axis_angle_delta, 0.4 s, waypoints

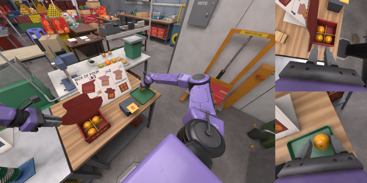R 605 -502 851, 50 -6 -87, -12 -99 0, 63. L 537 141 1033, 4 -48 -88, -99 -11 1, 24. Base. Head -38 46. Camera 113 -50 1480, 54 -43 -72, -62 -79 0

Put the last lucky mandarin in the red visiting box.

right position: 0.0 0.0 0.0; rotation: -0.93 0.37 0.01 0.1; gripper: 5.7
left position: 0.0 0.0 0.0
